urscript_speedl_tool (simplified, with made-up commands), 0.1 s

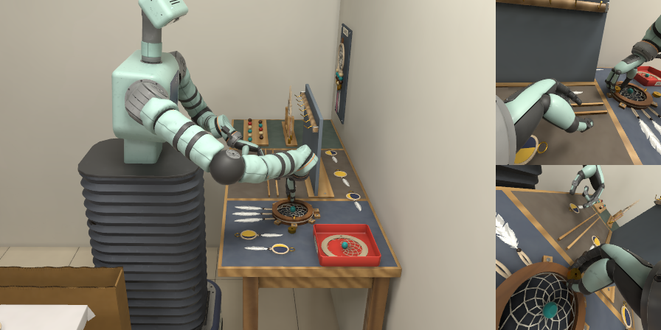R 146 763 1379, 0 100 -1, -6 2 100, 17, tips 12 25 104, 20 55 105, 5 55 105. L 28 719 1524, 18 67 -72, -97 0 -24, 20, tips 13 -17 105, 13 -62 105, 5 -36 62. Base. Camera 798, 0 42 91, 100 0 0

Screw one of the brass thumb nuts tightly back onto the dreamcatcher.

right: speedl(in_tool([0.000, -0.002, 0.003, 0.00, -0.02, 1.95]), a=5)
right: rq_move(248)
right: set_thumb([0.000, 0.000, 0.000])
right: set_index([0.000, 0.000, 0.000])
right: set_middle([0.000, 0.000, 0.000])
left: speedl(in_tool([0.000, 0.000, 0.000, 0.00, 0.00, 0.00]), a=5)
left: rq_move(192)
left: set_thumb([0.000, 0.000, 0.000])
left: set_index([0.000, 0.000, 0.000])
left: set_middle([0.000, 0.000, 0.000])
set_base([0.000, 0.000, 0.00])
